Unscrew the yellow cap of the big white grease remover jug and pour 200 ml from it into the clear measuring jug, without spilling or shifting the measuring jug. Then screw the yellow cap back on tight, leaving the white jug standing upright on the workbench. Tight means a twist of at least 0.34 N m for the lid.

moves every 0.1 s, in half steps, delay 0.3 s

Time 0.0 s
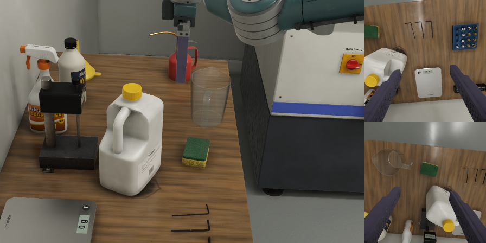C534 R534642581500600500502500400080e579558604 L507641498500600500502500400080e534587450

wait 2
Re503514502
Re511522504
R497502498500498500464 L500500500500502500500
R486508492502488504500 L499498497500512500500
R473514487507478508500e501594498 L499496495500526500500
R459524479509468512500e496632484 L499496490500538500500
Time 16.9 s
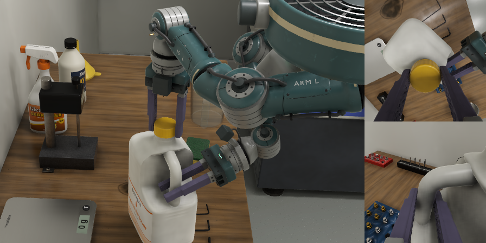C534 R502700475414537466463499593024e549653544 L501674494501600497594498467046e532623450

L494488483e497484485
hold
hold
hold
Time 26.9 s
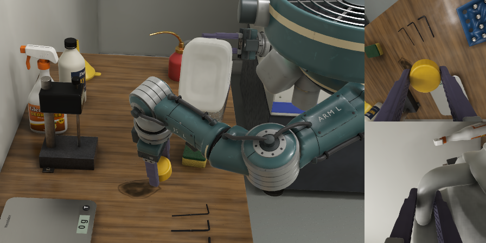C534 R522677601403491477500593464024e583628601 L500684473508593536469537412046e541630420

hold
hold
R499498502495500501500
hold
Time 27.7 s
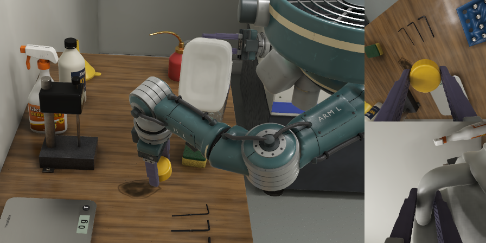C534 R522677601403491477500593463024e583629601 L500684473508593536469537412046e541630420

hold
hold
hold
hold
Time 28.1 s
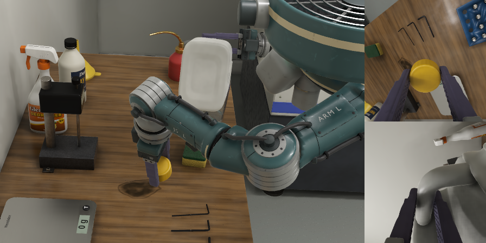C534 R522677602403491477500593463024e583629601 L500684473508593536469537412046e541630420

hold
hold
hold
hold
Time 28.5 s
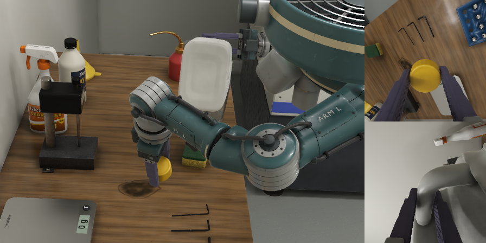C534 R522677602403491477500593463024e583629601 L500684473508593536469537412046e541630420

hold
hold
hold
hold
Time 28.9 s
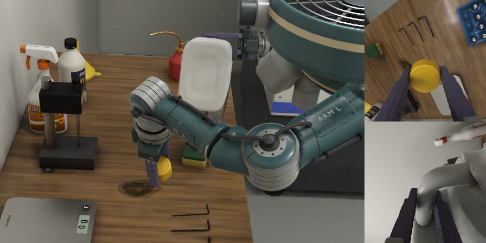C534 R522677602403491477500593463024e583629601 L500684473508593536469537412046e541630420

hold
hold
hold
hold
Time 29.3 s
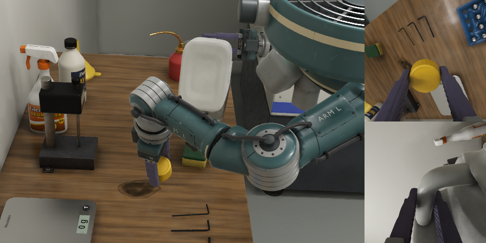C534 R522677602403491477500593463024e583629601 L500684473508593536469537412046e541630420

hold
hold
hold
R501498503495500501500
